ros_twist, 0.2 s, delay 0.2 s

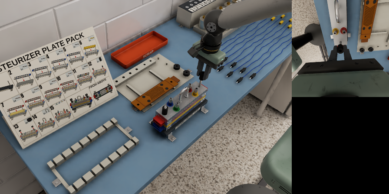R 474 120 1032, 0 0 -100, 100 0 0, 19. Base. Camera 95 825 1724, 47 -50 -73, -70 -71 4

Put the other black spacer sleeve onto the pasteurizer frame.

twist: {linear: {x: 0.004, y: -0.001, z: -0.047}, angular: {x: 0.00, y: 0.00, z: 0.00}}
gripper: {position: 0.000}
cmd_vel: {linear: {x: 0.000, y: 0.000}, angular: {z: 0.00}}
